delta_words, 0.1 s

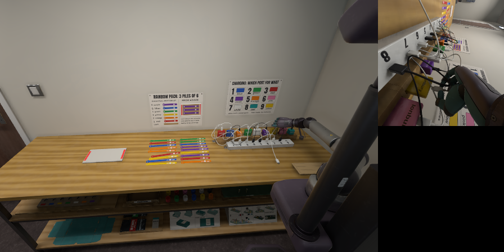R 662 695 1156, -11 51 86, -99 -7 -8, 2, tips 16 34 106, 19 57 109, 6 45 62, -10 42 56, -22 42 51. Base. Camera 823, 0 52 85, 100 0 0

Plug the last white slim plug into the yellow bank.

R down 3 close 2t503519488i503481486m500500500r500500500l500500500 B500500500
